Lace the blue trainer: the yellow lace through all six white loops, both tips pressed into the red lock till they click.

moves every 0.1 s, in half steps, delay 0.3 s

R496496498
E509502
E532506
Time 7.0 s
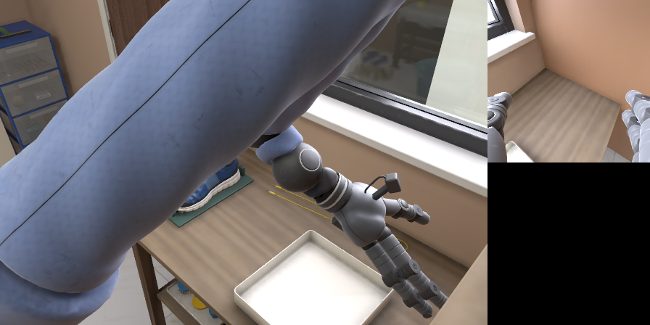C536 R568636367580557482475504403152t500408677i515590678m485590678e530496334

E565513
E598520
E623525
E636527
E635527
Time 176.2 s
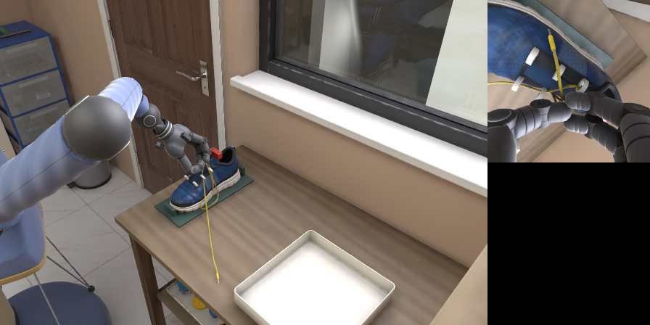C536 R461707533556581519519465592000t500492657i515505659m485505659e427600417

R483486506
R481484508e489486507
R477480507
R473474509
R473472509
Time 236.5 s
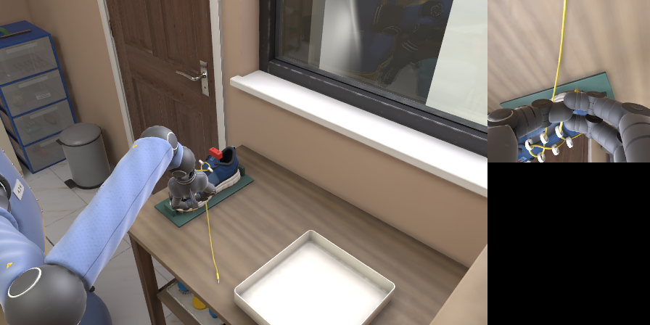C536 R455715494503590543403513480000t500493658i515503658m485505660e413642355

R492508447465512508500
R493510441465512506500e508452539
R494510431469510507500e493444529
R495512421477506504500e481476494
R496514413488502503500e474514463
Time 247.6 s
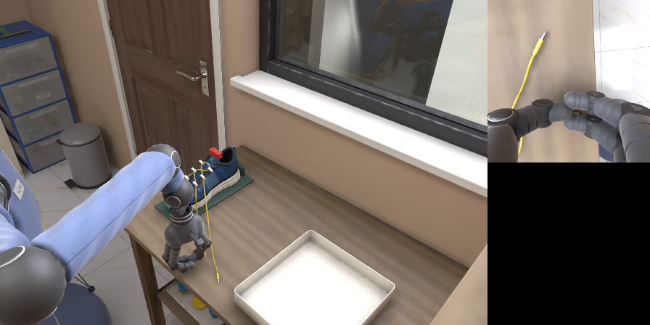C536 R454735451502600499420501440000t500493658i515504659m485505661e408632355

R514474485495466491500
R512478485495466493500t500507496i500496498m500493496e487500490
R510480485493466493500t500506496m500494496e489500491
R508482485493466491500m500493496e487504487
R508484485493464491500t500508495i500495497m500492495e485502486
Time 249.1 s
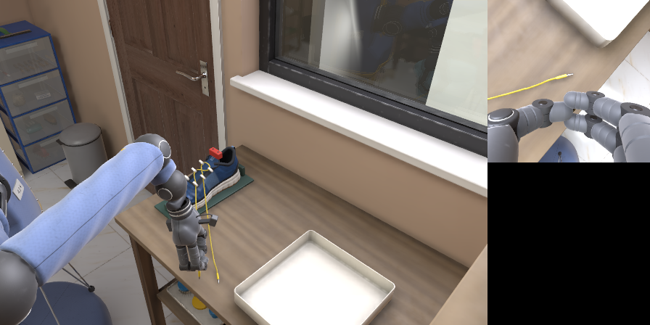C536 R464723441519598494485497401000t500494658i515503659m485505661e400629350

hold
hold
hold
hold
hold
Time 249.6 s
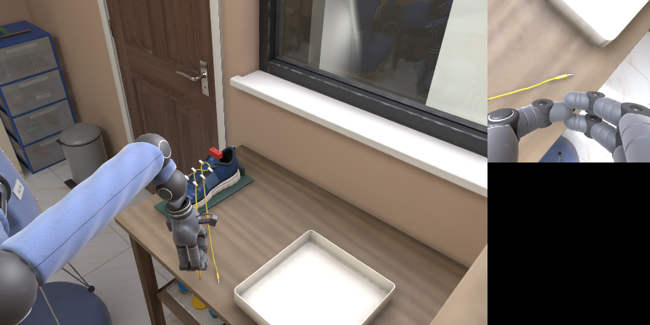C536 R464723441519598494485497401000t500493659i515504659m485505661e400629350

hold
hold
R496498500500498500500
R496508500498490500500
R494516501496482502500
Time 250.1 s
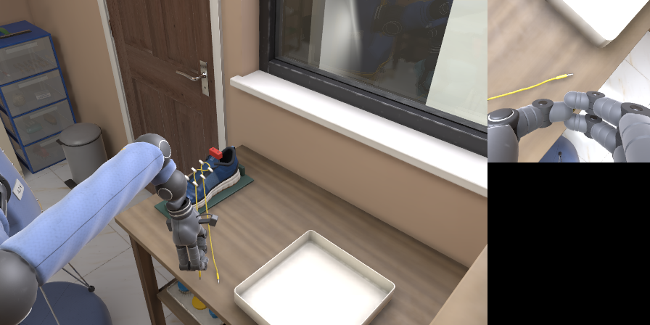C536 R464723441519598494485497401000t500493659i515504659m485505661e400629350

R491518511498486504500
R486512519501492506500e514518502
R484510520501496506500e518524502
R486512521503498508500
R488512521503500508500
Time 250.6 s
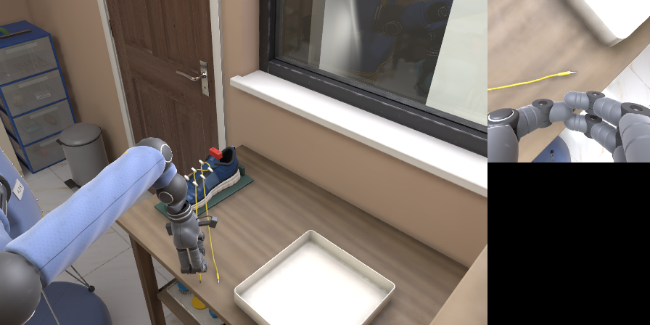C536 R463726442518598494494495400000t500493659i515504659m485505661e401630350

R488512521503500508500
R486514521503500508500
R488516519503500508500
R488518517503500510500
R488520515503500508500
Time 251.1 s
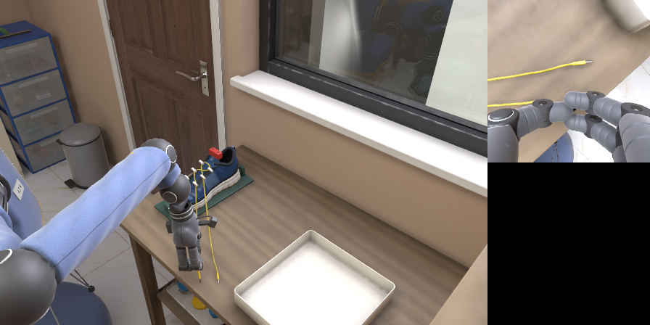C536 R459731448510599497496497400000t500493659i515504659m485505661e405631353

R490520513503500506500
R491520511503500506500
R493516509
R495510508502500502500e504504502
R495504506
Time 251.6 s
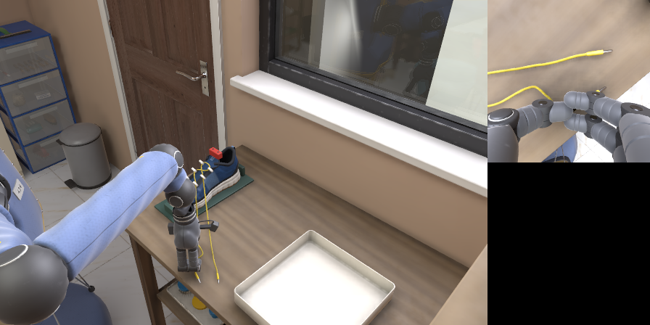C536 R456737452502600499496499400000t500493659i515504659m485505661e409632356

hold
hold
hold
Rt500503497i500499498m500496497
Rt500496499i500505500m500503499
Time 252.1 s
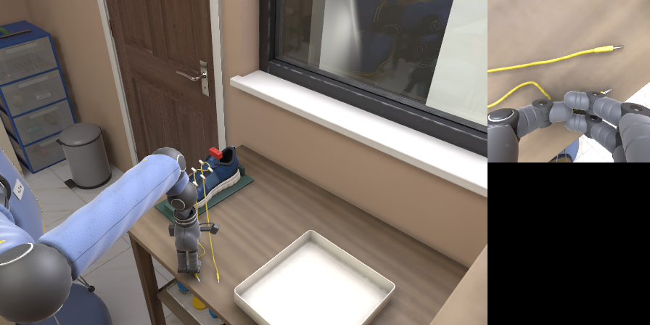C536 R456739453501600500496500400000t500493659i515504659m485505661e410632357

Rt500489501i500512500m500511499
Rt500486502i500512501m500514500
Rt500488501i500511501m500514501
Rt500494500m500507501
Rt500499499
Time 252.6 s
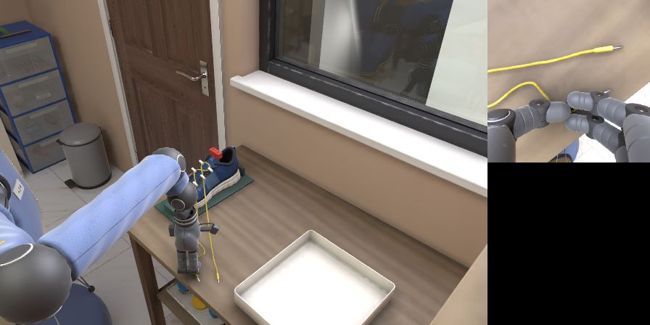C536 R456739453501600500496500400000t500487658i515510659m485510659e410632356

hold
Ri500501500
hold
hold
hold
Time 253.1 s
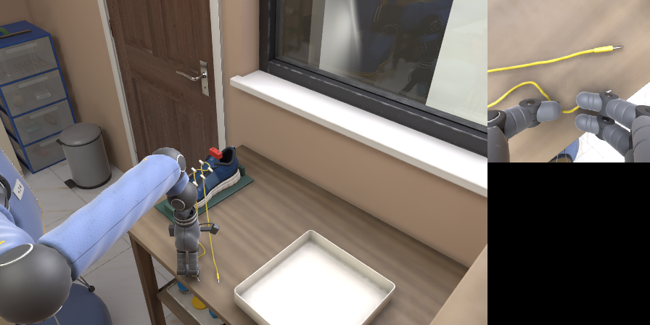C536 R456739453501600500496500400017t500480658i515518660m485519660e410633356

hold
R504478504500516500500t500499500i500501500
R511462507500534500500
R517468510500548500500
R521486512500556500500e510488517
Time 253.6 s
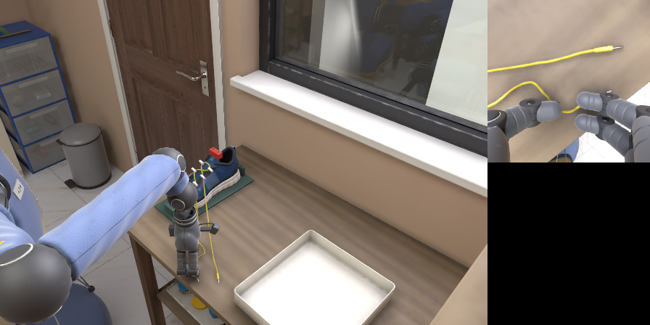C536 R456739453500600500494500400017t500480658i515519660m485519660e410633356

R521496512500558500500
R521496514500558500500
R521494512500560500500
R521494512500558500500e512496515
R521496512500558500500e512496517
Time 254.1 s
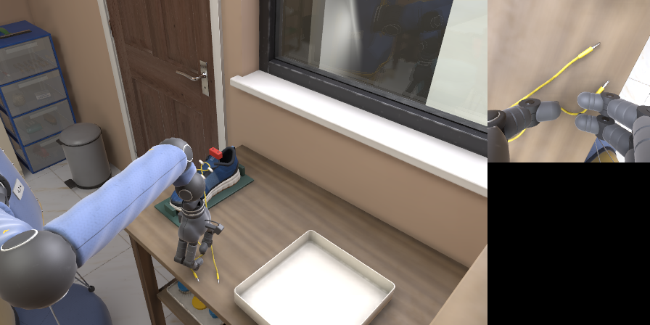C536 R461734456500600500448500414018t500479658i515520660m485519660e412629360

R521496512500560500500e514500516
R521496512500560500500e515502514
R521496512500556500500e513502513
R517496510500546498500
R511496507500532498500
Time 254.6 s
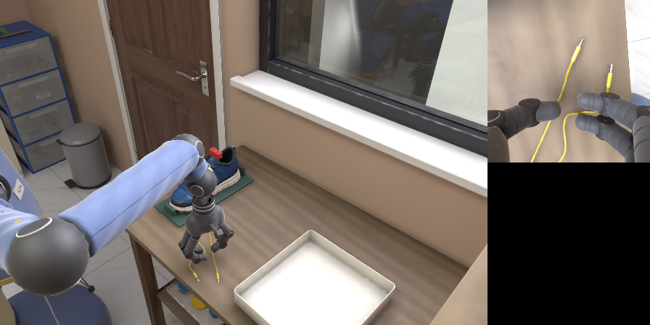C536 R468734459500600500410500456018t500479658i515520660m485519660e415627365

R502496504500516500500
R498496502500506500500
hold
hold
hold
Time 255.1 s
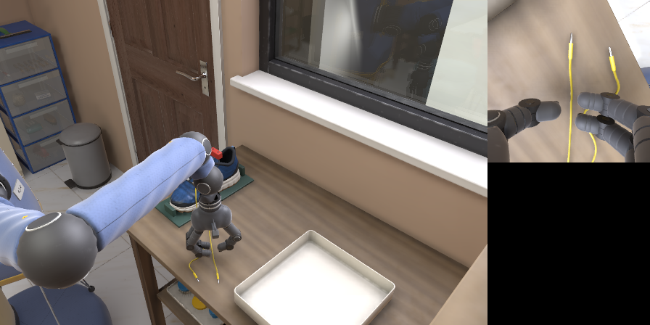C536 R471734461500600500401500486018t500479658i515520660m485519660e418627368

hold
R490516515500496500500
R485530526500494500500
R488524521
hold
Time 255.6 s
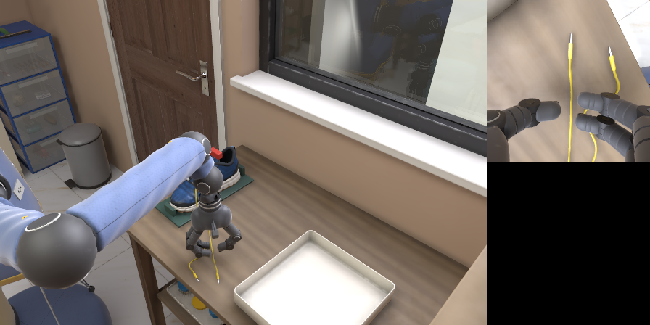C536 R471734461500600500401500486018t500479658i515520660m485519660e418627368

hold
hold
hold
R500500500
R498502500500500498500
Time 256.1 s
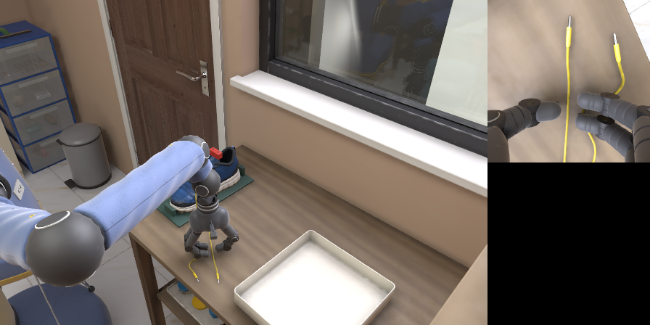C536 R469738465500600500401500483018t500479658i515520660m485519660e420628370

R498504500
R498504502
R498504502
R498504502
R498504500e502500502
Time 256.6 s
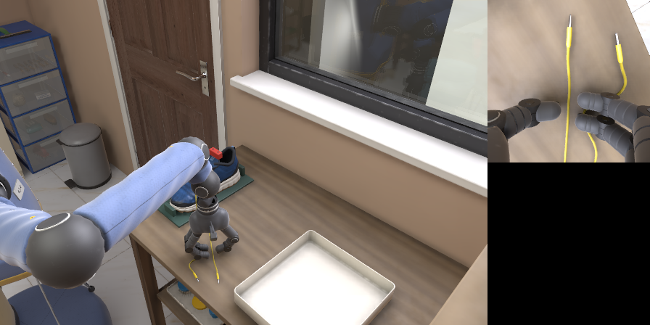C536 R469740464500600500401500483018t500479658i515520660m485519660e420629370

R498504500
R498496502m500501500e502510496
hold
Rm500501501
hold
